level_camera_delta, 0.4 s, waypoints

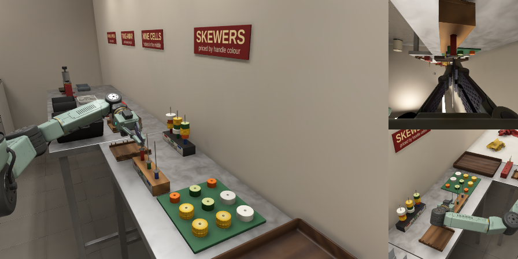R -204 372 877, 57 41 -71, 78 0 63, 2. Camera 489, 0 35 94, 100 0 0

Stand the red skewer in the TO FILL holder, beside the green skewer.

R501511500501500501498
